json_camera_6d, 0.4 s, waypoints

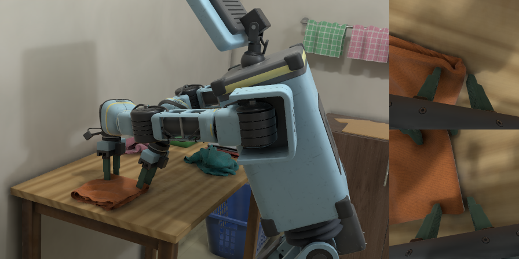R -166 176 1728, -36 89 27, 40 -12 91, 46. L -281 154 1772, -1 99 14, 39 -12 91, 46. Base. Camera 1461, 8 -96 -26
{"right": {"position": [-0.166, 0.176, 1.728], "rotation": [-0.844, -0.437, 0.312, 0.398, -0.119, 0.910], "gripper": 0.046}, "left": {"position": [-0.281, 0.154, 1.772], "rotation": [-0.920, -0.068, 0.385, 0.391, -0.124, 0.912], "gripper": 0.046}, "base": [0.000, 0.000, 0.000]}

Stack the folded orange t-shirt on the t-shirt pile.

{"right": {"position": [-0.167, 0.189, 1.731], "rotation": [-0.842, -0.442, 0.310, 0.397, -0.118, 0.910], "gripper": 0.046}, "left": {"position": [-0.281, 0.168, 1.775], "rotation": [-0.920, -0.069, 0.385, 0.391, -0.124, 0.912], "gripper": 0.046}, "base": [0.000, 0.000, 0.000]}
